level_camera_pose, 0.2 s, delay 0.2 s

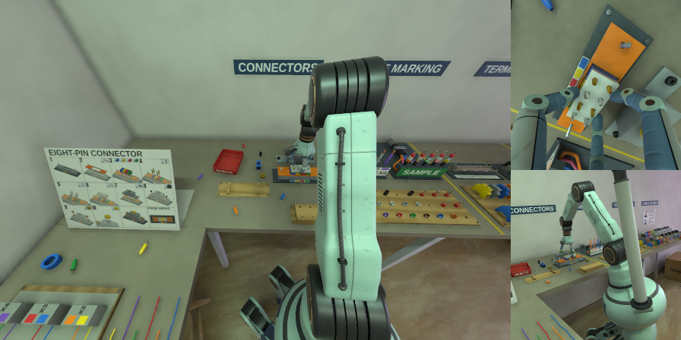R 209 549 573, 2 100 -2, 2 2 100, 48, tips 0 -35 147, 25 18 145, -25 18 145. Base. Head -45 45. Camera 609, 0 71 71, 100 0 0
R552637393502600498502502600048t500500500i500500500m500500500 B500500500 E500500

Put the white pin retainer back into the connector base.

R552637393502600498502502600056t500495500i504503500m496503500
